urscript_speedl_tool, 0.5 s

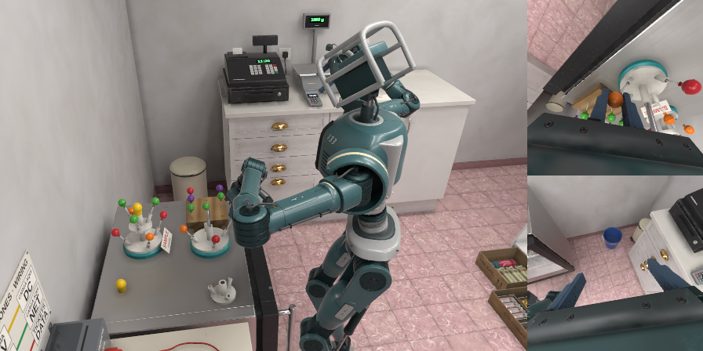R 253 594 1741, -63 75 22, 1 -27 96, 110. L -85 830 1108, -30 93 21, -69 -6 -72, 24. Base. Camera 943, 0 53 85, 100 -1 0

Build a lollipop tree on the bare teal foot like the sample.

speedl(in_tool([0.000, 0.000, 0.000, 0.00, 0.00, 0.00]), a=5) # right
rq_move(0) # right
speedl(in_tool([0.006, 0.017, 0.044, 0.00, 0.00, 0.00]), a=5) # left
rq_move(216) # left
set_base([0.000, 0.000, 0.000])
